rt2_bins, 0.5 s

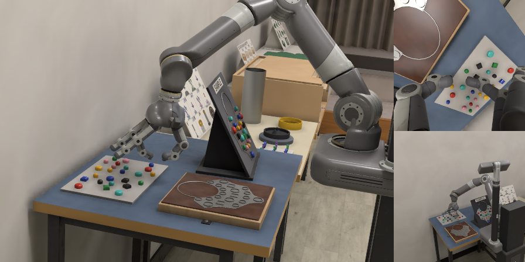R 597 224 937, 11 8 -99, 82 55 14, 25, tips 0 -25 158, 30 123 159, 0 23 160, -30 124 158. Camera 74 1777 1525, 24 -93 -29, -96 -28 8

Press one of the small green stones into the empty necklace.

0 156 130 102 127 127 235 213 128 128 128 128 128 128 128 128 128 128 128 128
